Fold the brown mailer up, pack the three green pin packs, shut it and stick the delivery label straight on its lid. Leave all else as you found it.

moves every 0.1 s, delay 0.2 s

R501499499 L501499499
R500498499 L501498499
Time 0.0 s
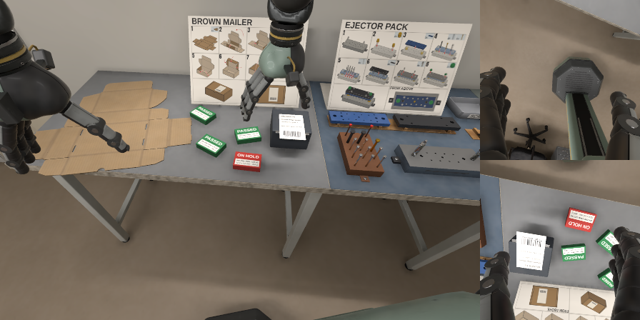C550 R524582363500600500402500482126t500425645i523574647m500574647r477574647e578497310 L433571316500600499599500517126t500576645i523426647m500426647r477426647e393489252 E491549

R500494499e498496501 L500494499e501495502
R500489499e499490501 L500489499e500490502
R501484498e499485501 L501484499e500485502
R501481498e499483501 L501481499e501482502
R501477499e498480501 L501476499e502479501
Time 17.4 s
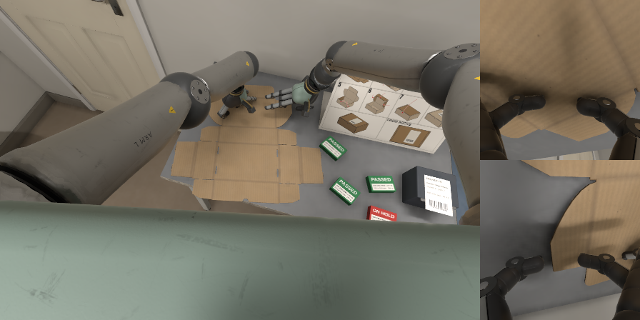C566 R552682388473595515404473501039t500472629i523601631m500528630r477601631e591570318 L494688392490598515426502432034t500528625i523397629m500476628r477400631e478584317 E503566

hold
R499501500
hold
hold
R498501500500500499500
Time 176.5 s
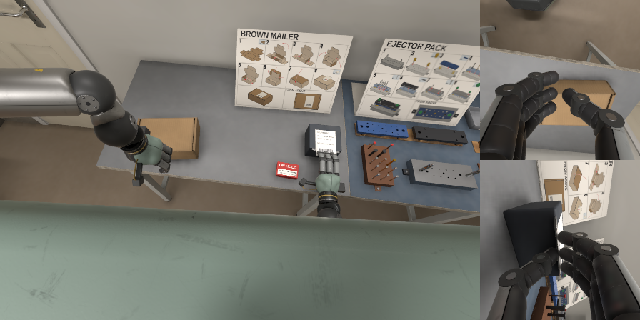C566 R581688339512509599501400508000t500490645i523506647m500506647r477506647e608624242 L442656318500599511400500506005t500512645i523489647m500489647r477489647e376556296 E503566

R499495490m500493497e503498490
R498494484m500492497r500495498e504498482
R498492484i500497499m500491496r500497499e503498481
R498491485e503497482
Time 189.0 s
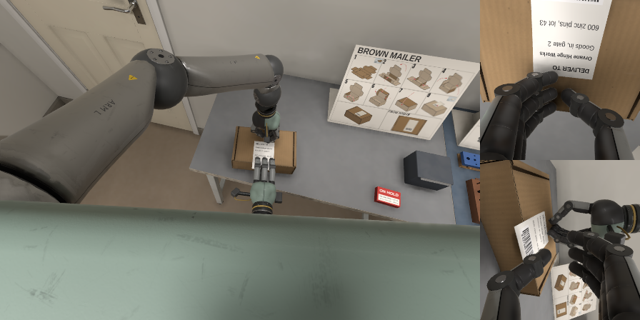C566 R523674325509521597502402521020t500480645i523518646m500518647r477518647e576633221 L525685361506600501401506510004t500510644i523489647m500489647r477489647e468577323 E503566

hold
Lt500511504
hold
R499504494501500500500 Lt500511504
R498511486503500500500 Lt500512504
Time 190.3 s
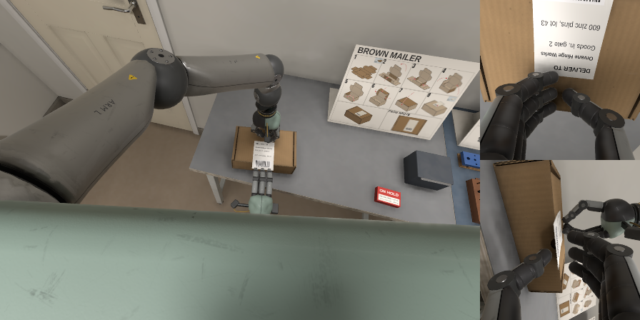C566 R523687322509509599501400509020t500480645i523518646m500518647r477518647e566635223 L525685361507600501401506510005t500512645i523489647m500489647r477489647e468577323 E503566

R501501511
hold
hold
R499500499 Lt500512503
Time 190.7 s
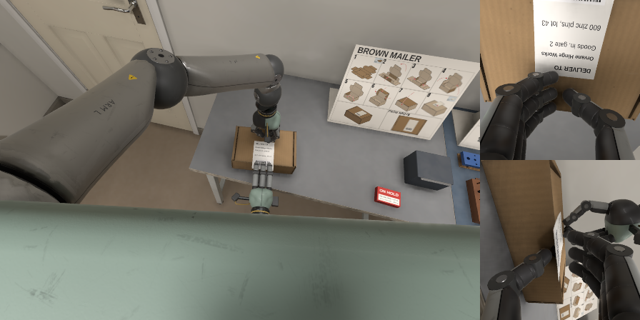C566 R523687327509509599501400509020t500480645i523518646m500518647r477518647e566635225 L525684361507600501401506510006t500512645i523489647m500489647r477489647e468577323 E503566

hold
R499500500t500503500i500497500m500496500r500497500
Rt500504500i500496500m500495500r500495500 Lt500511504
Rt500504500i500496500m500495500
Rt500504500i500496500m500495500r500495500
Rt500504500i500496500m500495500r500495500
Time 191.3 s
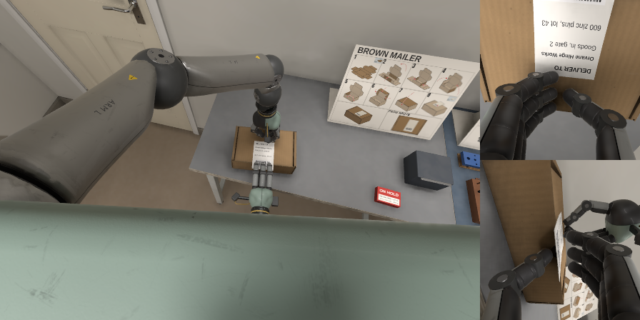C566 R523687327509509599501400509015t500483645i523515646m500515647r477515647e566635225 L526685361507600501401506510006t500513644i523489647m500489647r477489647e468577323 E503566

Rt500504500i500496500m500495500r500495500
Rt500504500i500495500m500494500r500495500 Lt500510504
Rt500504500i500495500m500494500r500495500
Rt500504500i500495500r500495500
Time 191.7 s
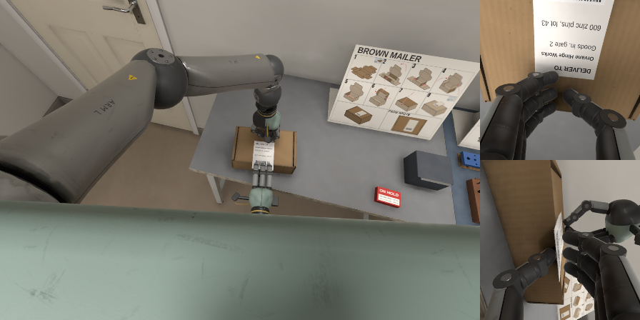C566 R523687327509509599501400509005t500487645i523511646m500510647r477510647e566635225 L526685361507600501401506510006t500512644i523489647m500489647r477489647e468577323 E503566

Rt500504500i500495500
Rt500504500
Rt500501500i500499500m500498499
Rt500504498i500498498m500495498r500496498
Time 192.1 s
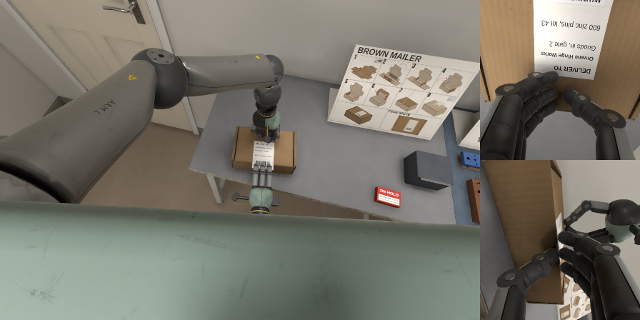C566 R523687327509509599501400509000t500490645i523506647m500506647r477506647e566635225 L525685361507600501401506510005t500512644i523489647m500489647r477489647e468577323 E503566

Rt500508496i500496497m500493497r500494497
Rt500510495i500495498m500493497r500494497 Lt500510505
R499496500i500496499m500493497
R498490501500501500500t500510495m500492497
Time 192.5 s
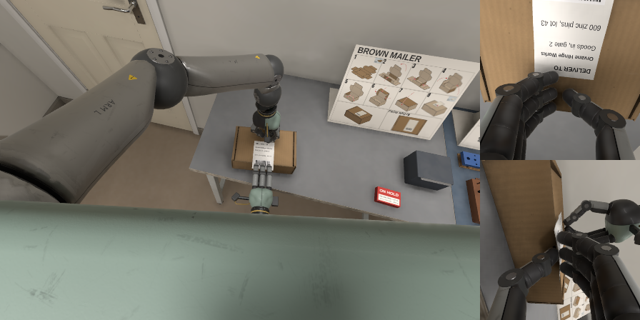C566 R523687327509509599501400509000t500491645i523505646m500506647r477505647e566635225 L525685361507600501401506510005t500512644i523489647m500489647r477489647e468577323 E503566

R498485502500502500500 L497499498t500510504
R498481503 L497487498500501499500
R498480505i500498499m500491496r500498499 L495474500
R499478507 L492463503t500497499e485476511
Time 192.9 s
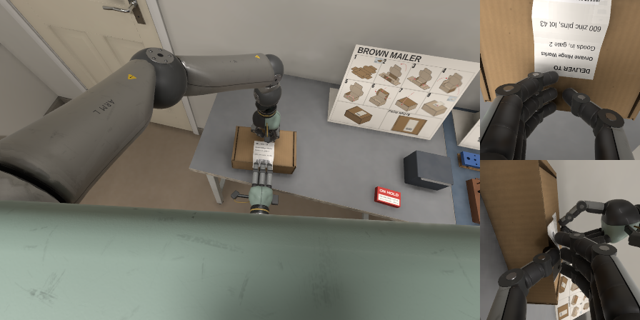C566 R523683328511509599501400509000t500492644i523502645m500506647r477502645e567635224 L525684360506600501401506511010t500516647i523489647m500489647r477489647e465576324 E503566

R499478510r500498499 L490460504t500493497
R500481514t500508497 L489459506
R500483517r500498500 L491469506
R500485520 L495486502
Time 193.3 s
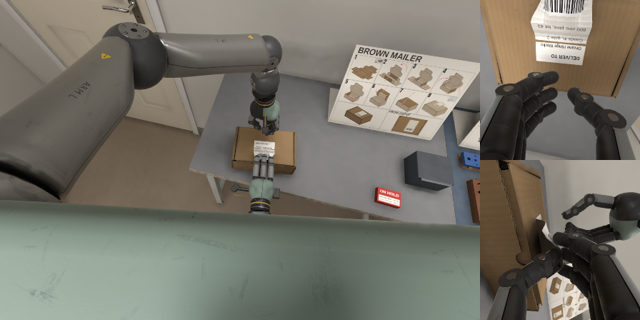C566 R524674332511509599501400509000t500493644i523501644m500506647r477500644e571635226 L522668362507600502401507511010t500516647i523489647m500489647r477489647e457565328 E503566

R500489516e502501514
R500495507
L499499499
hold
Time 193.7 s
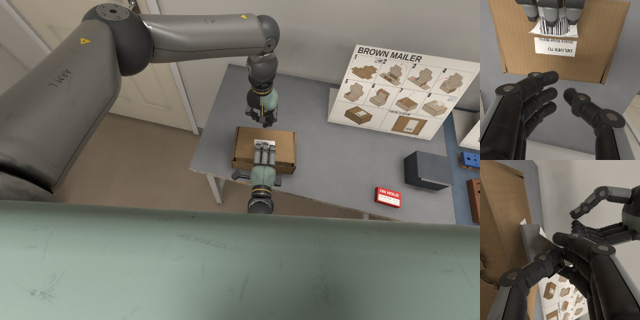C566 R524669339511509599501400509000t500493644i523501644m500507648r477499645e573635229 L520663363507600501401507511007t500514645i523489647m500489647r477489647e456563328 E503566

hold
L481505500499501490500e462500503
L463510499498501479500e421502501
Rt500506497m500489495 L457513494497500477500e415510492
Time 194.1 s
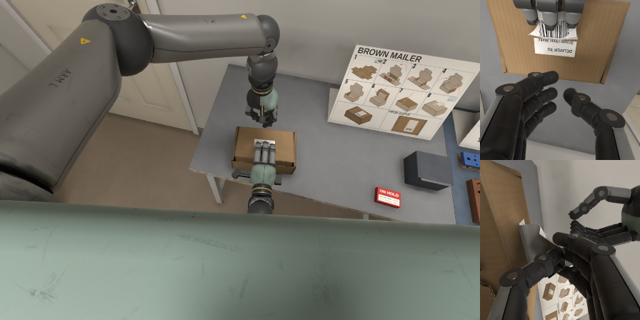C566 R524669339511509599501400509000t500493644i523501644m500507648r477499645e573635230 L520663363509600501401509512007t500513645i523489647m500489647r477489647e450563329 E503566

L465517486497500480500e434519486
L478521479498500485500
L489523476499500490500
L496523479500500494500
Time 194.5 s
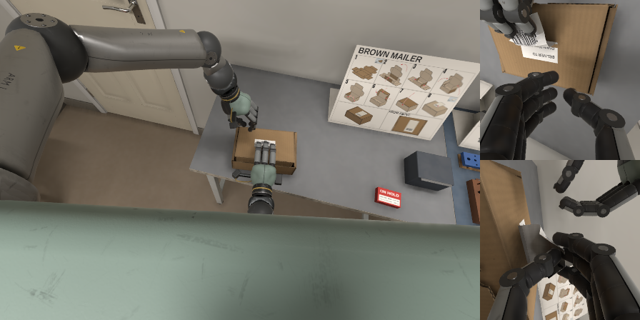C566 R525669339511509599501400509000t500493644i523501644m500507648r477499645e574635229 L505670359538592497408539511007t500513645i523489647m500489647r477489647e421569324 E503566

R500499499 L499520488
L500516494
L501513497
L501511497
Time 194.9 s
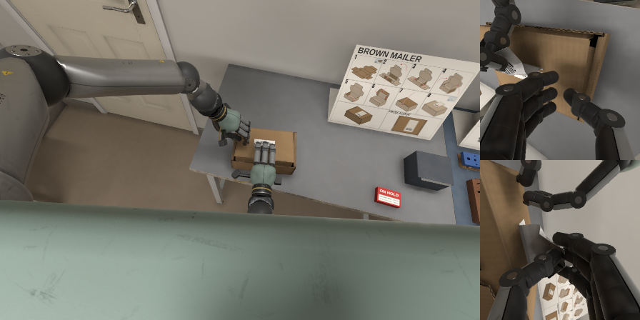C566 R524669339511509599501400509000t500493644i523501644m500507648r477499645e573635230 L503679352545589497412545511007t500513645i523489647m500489647r477489647e416576321 E503566

L501510497
Rm500489495 L501508497
Rt500505498 L500503499
Rm500488495 Lt500503501
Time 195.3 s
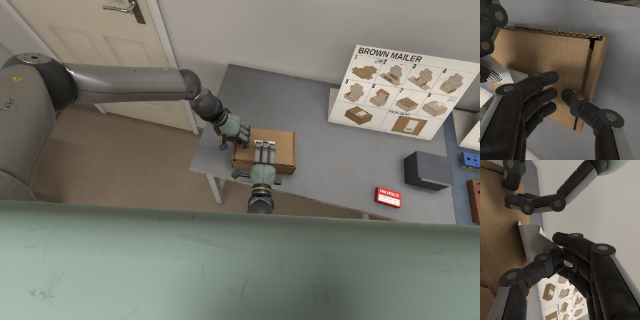C566 R524669339511509599501400509000t500493643i523501644m500506648r477499645e573635230 L504684351545589497412545511005t500511644i523489647m500489647r477489647e418578320 E503566

hold
hold
R501497501 Lt500503501
R501492505
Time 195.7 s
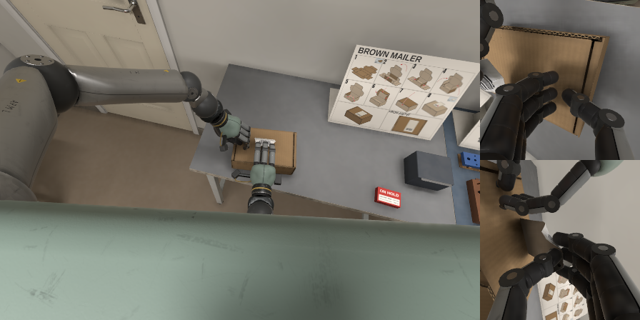C566 R524669339511509599501400509000t500493644i523501644m500506648r477499645e573635230 L503684351545589497412545511005t500512645i523489647m500489647r477489647e418578320 E503566

R501488507
R501487507 Lt500504501
R502488508
R501488508
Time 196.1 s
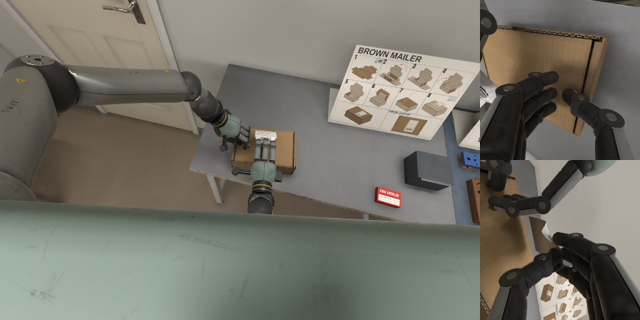C566 R525666341511509599501400509000t500493644i523501644m500506648r477499645e574635231 L503684351545589497412545511005t500512645i523489647m500489647r477489647e418578320 E503566

R501491505
hold
hold
hold
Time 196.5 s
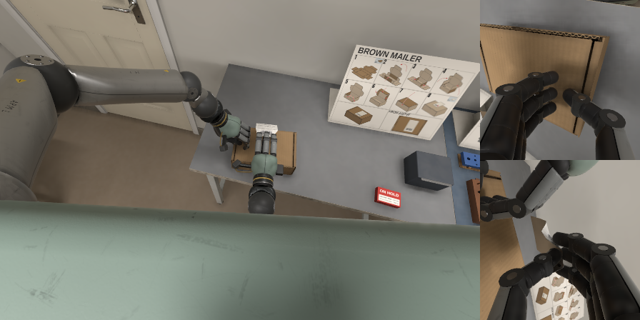C566 R525662344511509599501400509000t500493644i523501644m500506648r477499645e575635232 L503684351545589497412545511006t500513645i523489647m500489647r477489647e418578320 E503566

Rm500487494 Lt500503502
hold
hold
hold
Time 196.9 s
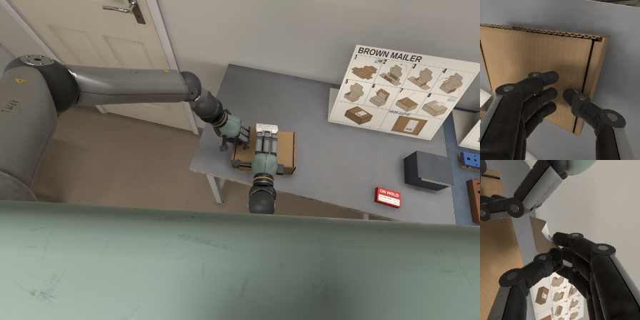C566 R525662344511509599501400509000t500493644i523501644m500506648r477499645e575635232 L503684351545589497412545511006t500513645i523489647m500489647r477489647e418578320 E503566

hold
R501507498 L497490508
R501515498 L495480516
R500518499 L499476519500500503500t500499499
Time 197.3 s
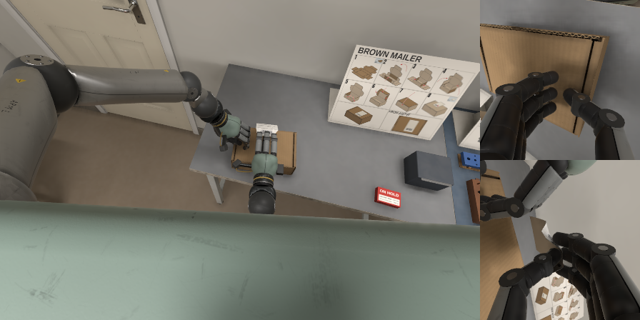C566 R525663344511509599501400509000t500493644i523501644m500506648r477499645e575635232 L503683353545589497411545511008t500514646i523489647m500489647r477489647e417577320 E503566

R500517499 L504478519501500508500
R501516498 L512480519501500512500t500498499e536478516
R501514496 L518484515501500514500
R501511495 L523490507502500514500
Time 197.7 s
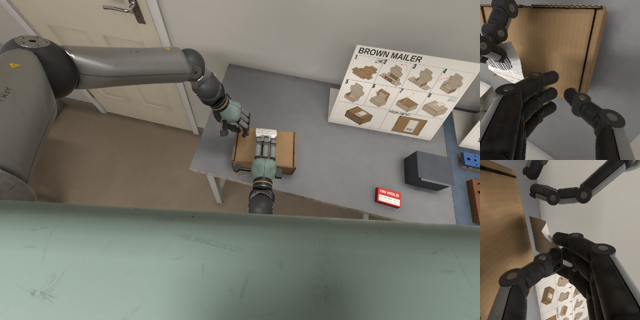C566 R525671344511509599501400509000t500493644i523501644m500506648r477499645e573635232 L504674362536593498407536511007t500514645i523489647m500489647r477489647e426569325 E503566

R500509494499500500500 L526497500502500512500
R500507493498500500500 L527501496501500510500
R499506492497500500500 L528502495501500509500
R499505493495500500500 L528502495501500509500
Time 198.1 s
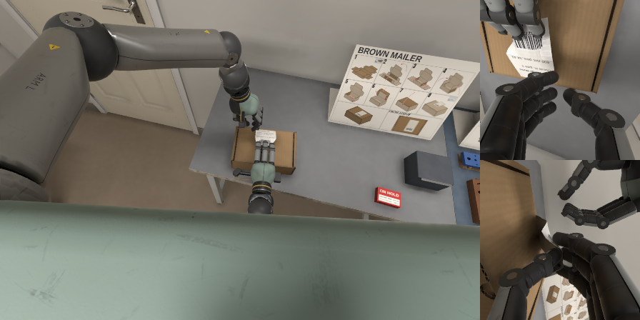C566 R525675342511510599501401510000t500493644i523501644m500506648r477499645e571635231 L514671364518598499402518511007t500513645i523489647m500489647r477489647e446566328 E503566

R499505493494500501500 L526502495501500509500
R500503495496500501500 L517501496
R500501497
L498499500
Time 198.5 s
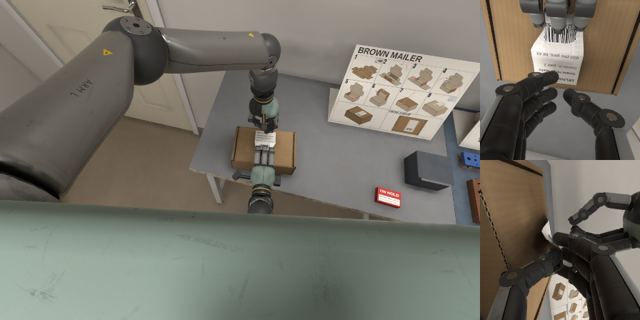C566 R524678339511517598502402517000t500493644i523501644m500506648r477499645e571635229 L524672363507600500401507512007t500513645i523489647m500489647r477489647e464567326 E503566

L497499500501500500500
hold
hold
R500499499
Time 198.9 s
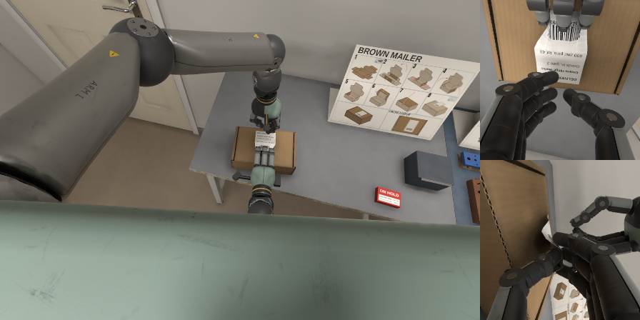C566 R525678339511517598502402517000t500493644i523501644m500506648r477499645e572635229 L524672363507600501401507511007t500513645i523489647m500489647r477489647e464567326 E503566

hold
L500505497
L501516495
L502522494
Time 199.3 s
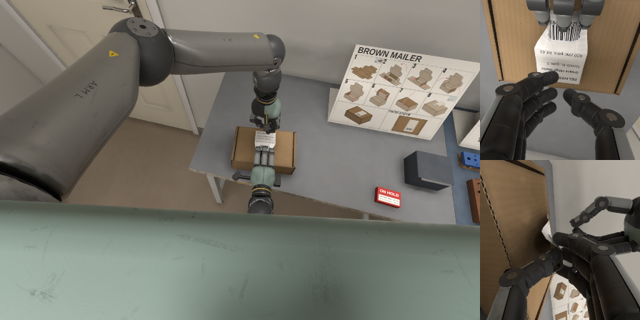C566 R524678339511517598502402517000t500493644i523501644m500506648r477499645e571635229 L524673363507600501401507511007t500513645i523489647m500489647r477489647e464567326 E503566

L503520494
L501515496
L500511497
L499509497
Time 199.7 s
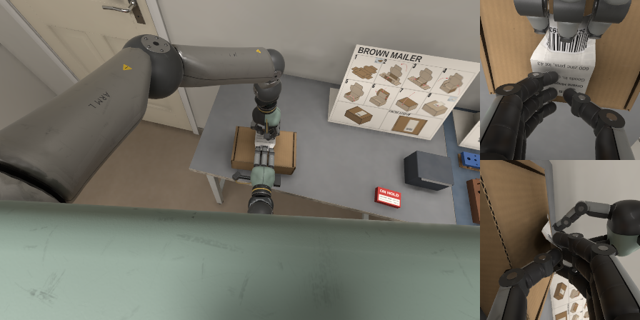C566 R524678339511517598502402517000t500493644i523501644m500506648r477499645e571635229 L525682361507600501401507512007t500513645i523489647m500489647r477489647e467573324 E503566

L499508498
L498508498
Li500499501
hold
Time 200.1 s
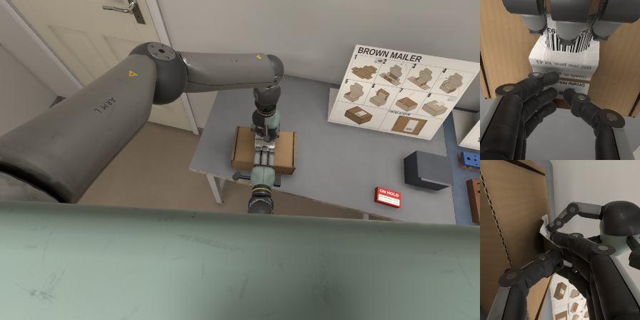C566 R525678340511517598502402517000t500492644i523501644m500505648r477499645e572635230 L525684361507600501401507511006t500512645i523490646m500489647r477489647e469575323 E503566

L499507497i500498501
L499507497500500500500
Rt500503499m500493497
R500499500t500499500m500499500 Li500498502
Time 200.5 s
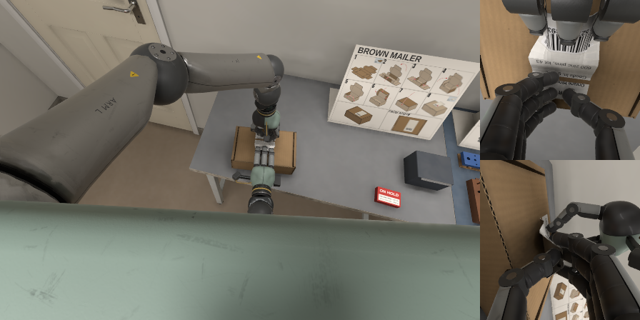C566 R525678340511517598502402517000t500492644i523501644m500505648r477499645e571635230 L525684362507600501401507511005t500512645i523490646m500489647r477489647e469575323 E503566

R500498501i500501500m500501500r500501500
Rt500499500
R500498500t500499500i500502500m500501499r500502500 Lt500502501
R500498500t500499500i500502500m500501499r500502500
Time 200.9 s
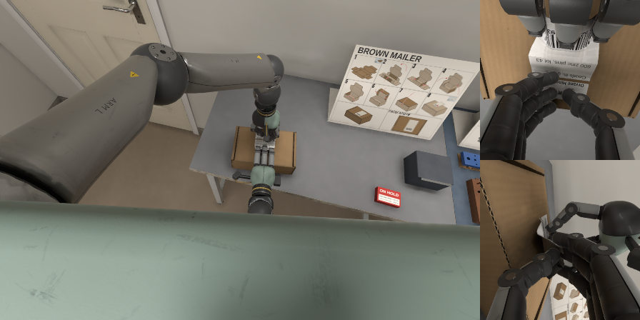C566 R525677340511517598502402517000t500491644i523501644m500507648r477499645e572635230 L525684362507600501401507511005t500512644i523490646m500489647r477489647e469575323 E503566

Rt500495499i500506500m500505499r500506500
R500498500t500490499i500511501m500510498r500513501
Rt500485500i500515502m500513499r500515502 Li500497502
R500498500t500486500m500509500r500514502 Lt500503502
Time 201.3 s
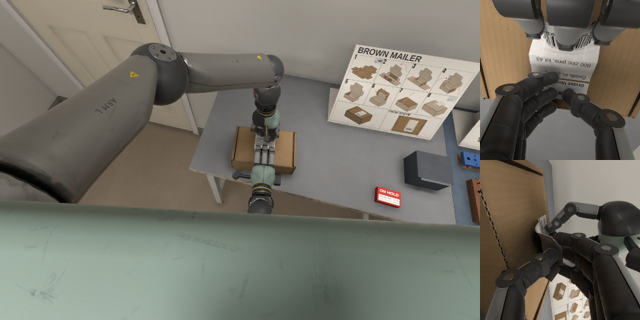C566 R525677340511517598502402517008t500486644i523506644m500511647r477505645e572635230 L525684362507600501401507511005t500512644i523489646m500489647r477489647e469575323 E503566

R500499500t500489500i500508501m500504500
Rt500493500
Rm500499500r500502500 Lt500504503
Rt500498500 Lt500505503
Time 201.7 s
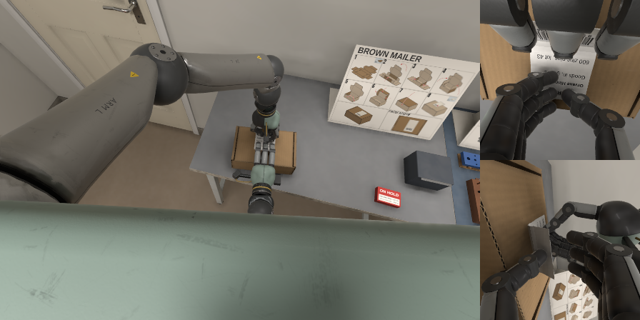C566 R525677340511517598502402517029t500473644i523518646m500520647r477518647e572635230 L525685362507600502401506511004t500511644i523489647m500489647r477489647e469575323 E503566

Rt500499501
Rt500500501 Lt500506503i500499500
Rt500501501
Rt500501501
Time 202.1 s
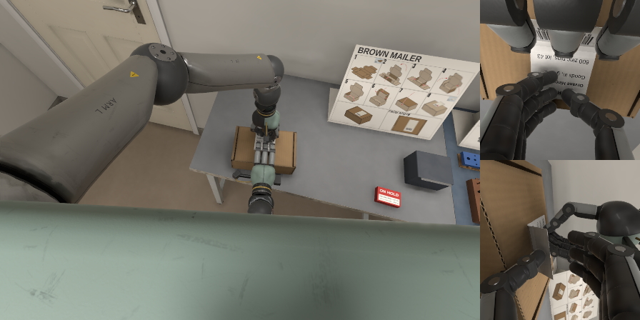C566 R525677340511517598502402517028t500473644i523519646m500519647r477519646e572635230 L525684362506600502401506511004t500511644i523488648m500489647r477489647e469575323 E503566

Rt500502501 Lt500507503i500501499
Rt500502501
R500499498t500503500e501500503
R499498493
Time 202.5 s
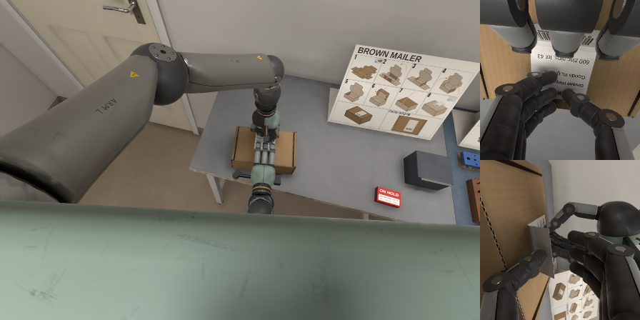C566 R525677340511517598502402517027t500474645i523519646m500519647r477519646e572635230 L525684362506600502401506511005t500511644i523488647m500489647r477489647e469575323 E503566

R499497489 Lt500507504
R499496486t500505499
R498496484t500508498 Lt500508504
R497495479499500500500t500512497
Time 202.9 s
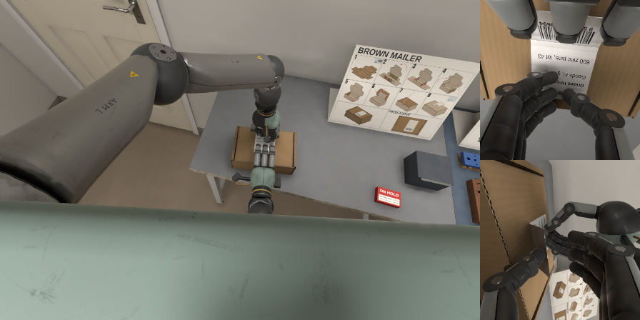C566 R524676337511518598502402517033t500468647i523519646m500519647r477519646e573635228 L525684361506600502401506511005t500512645i523489647m500489647r477489647e469575323 E503566

R496494473t500516496
R496493466497500500500t500518495
R495494467t500520494 Lt500511504
R495496478t500521493
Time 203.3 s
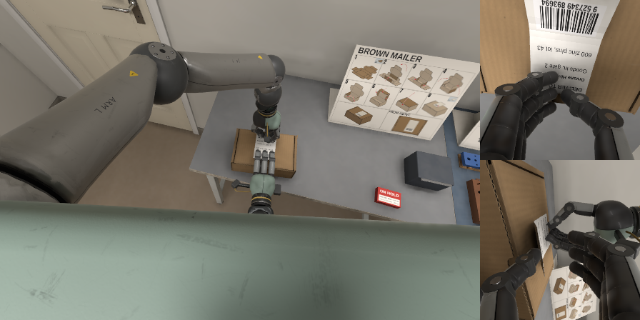C566 R524675329511519598502402519033t500468648i523519646m500519647r477519646e574634222 L526684360507600501401506511003t500510644i523490646m500489647r477489647e469574323 E503566

Rt500507497 Lt500511504
R500500501t500498501
R500500502499500500500 Lt500511504
Rt500495502 Lt500512504
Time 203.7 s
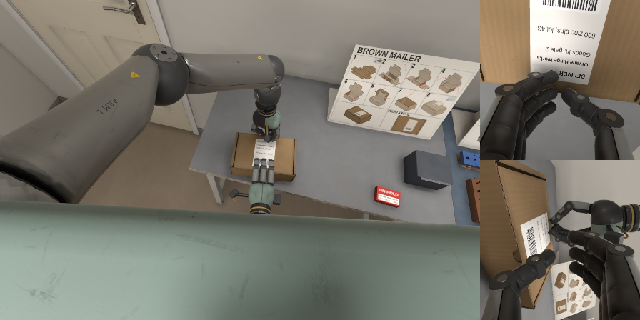C566 R523674324511520597502402520017t500484643i523519646m500519647r477519646e574634220 L526684362507600501401507511004t500511645i523489647m500489647r477489647e469575324 E503566

hold
Rt500498501
Lt500513504
R499500500
R499500501 Lt500513504
hold
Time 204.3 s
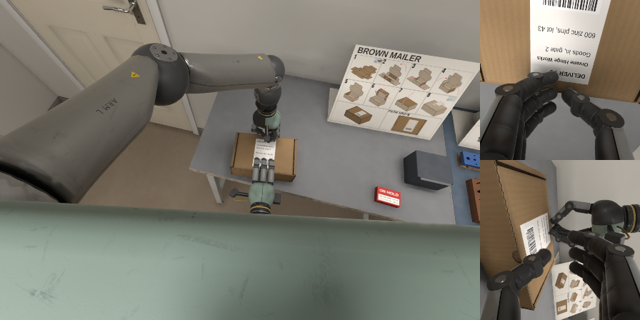C566 R523674324511521597502402521022t500479645i523519646m500519647r477519646e574634220 L526684361507600501401507511005t500511644i523489647m500489647r477489647e469575324 E503566

hold
hold
R516496490499502500500e514497495 L498500498500501500500
R534492481499504501500 L499493496500503500500
R545491481499503501500 L499489491500503500500e490489505
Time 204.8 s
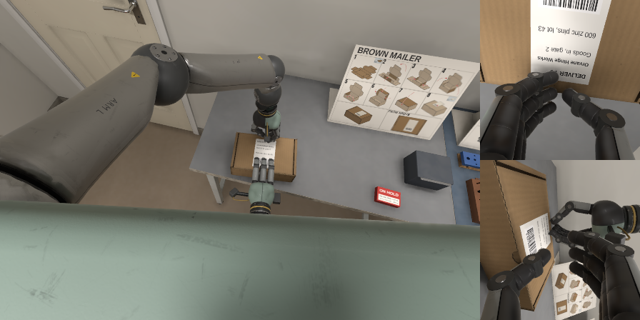C566 R523674324511521597502402521022t500479645i523519646m500519647r477519646e577633219 L526684361507600501401507512006t500512645i523489647m500489647r477489647e469575324 E503566

R550491484499502500500 L499487484500502499500t500500499e486489507
R554492486 L496491474t500492498e481495506
R555493489 L494496467t500491497e479499504
R556493490499500500500 L493498465t500492498e481501503
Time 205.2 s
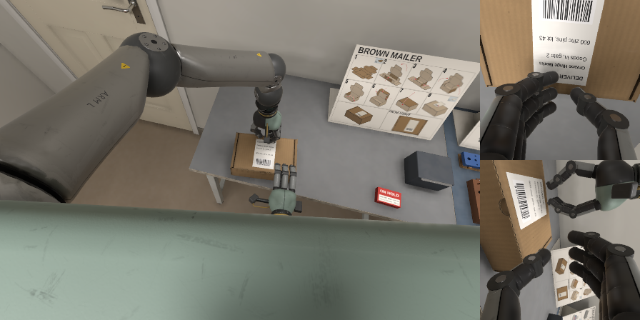C566 R544670316515523596504403523022t500479645i523519646m500519647r477519646e595626213 L525680356507600501401507515015t500522648i523489647m500489647r477489647e462571326 E503566

R553494491 L493499466e484502502
R532496495 L494500470e489502501
R510498498 L495503475
L496506486
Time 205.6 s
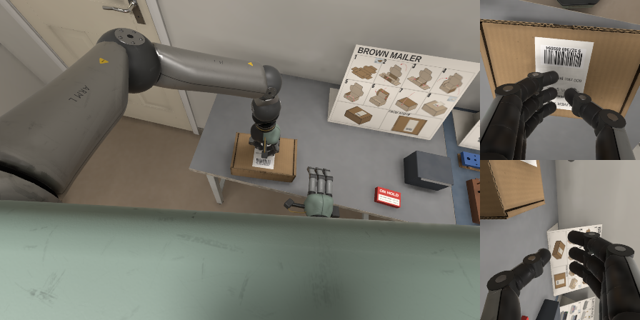C566 R567668313514524596504403524022t500479645i523519646m500519647r477519646e613615211 L523680341507600501401507515007t500514645i523489647m500489647r477489647e455571327 E503566

L497509494
L499511498
L500510499
L501504503
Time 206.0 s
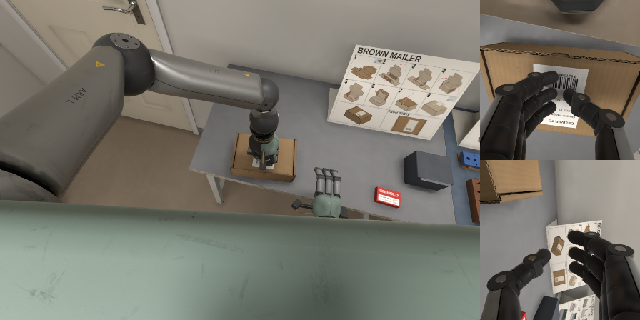C566 R568668313515524596504403524022t500479645i523519646m500519647r477519646e613615212 L522683336507600501401507515006t500513645i523489647m500489647r477489647e455574326 E503566

L500499508
L500498512
L501498515
L502499515
